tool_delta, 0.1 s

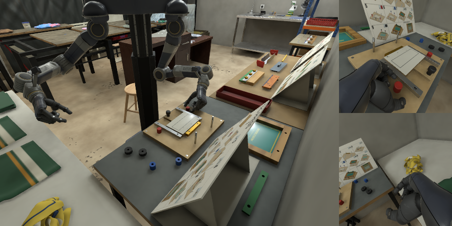R -433 421 584, 82 57 7, 8 0 -100, 25, tips 15 19 124, 15 74 125, 7 44 74, -10 40 66, -22 39 60. L 97 527 794, -68 70 -23, -34 -2 94, 32, tips 15 -14 124, 15 -79 125, 7 -44 74, -10 -40 66, -22 -39 59. Base. Camera 561, -1 58 82, 100 1 0

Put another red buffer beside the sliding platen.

R500500500500500500499t500500500i500500500m500500500r500500500l500500500 L517494491501500499501t500500500i500497500m500500500r500500500l500500500 B500500500
